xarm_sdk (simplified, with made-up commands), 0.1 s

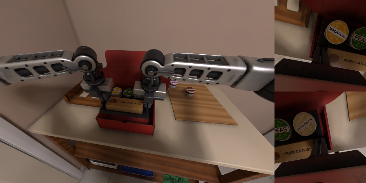R 418 19 141, 20 2 -98, 3 -100 -1, 6. L 412 217 143, 20 1 -98, 3 -100 -1, 6. Base. Head 10 38. Camera 125 15 441, 78 14 -61, 17 -98 0
right.set_servo_cartesian([417.8, 18.9, 140.8, -179.2, -11.5, 1.4])
right.set_gripper_position(43)
left.set_servo_cartesian([412.3, 216.9, 142.7, -179.6, -11.3, 1.6])
left.set_gripper_position(43)
base.move(0.0, 0.0, 0.0)
head.move(9.9, 37.9)

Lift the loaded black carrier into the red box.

right.set_servo_cartesian([421.3, 15.6, 126.3, -179.4, -11.8, 1.5])
right.set_gripper_position(49)
left.set_servo_cartesian([415.4, 213.5, 128.6, -180.0, -11.6, 2.0])
left.set_gripper_position(47)
